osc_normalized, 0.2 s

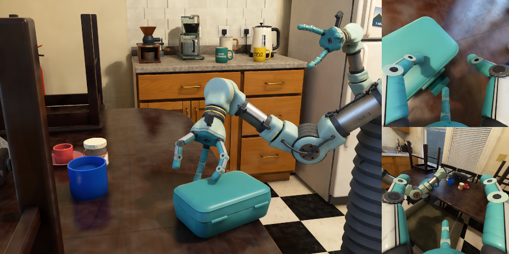R 417 -95 360, 28 96 -7, 90 -29 -34, 142, tips 0 -82 147, 71 41 147, -71 41 147. L 503 534 84, -11 68 -72, 60 62 50, 96, tips 0 56 147, 48 -28 147, -49 -28 146. Camera 55 1215 464, 54 -79 -30, -83 -56 0

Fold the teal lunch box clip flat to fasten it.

[0.000, 0.000, 0.000, 0.000, 0.000, 0.000, -1.00, 0.000, 0.000, 0.000, 0.000, 0.000, 0.000, 0.000, 0.000, 0.000, -0.036, 0.021, 0.001, -0.063, -0.149, 0.006, -0.34, 0.000, 0.000, 0.000, 0.000, 0.000, 0.000, 0.011, 0.002, 0.000]
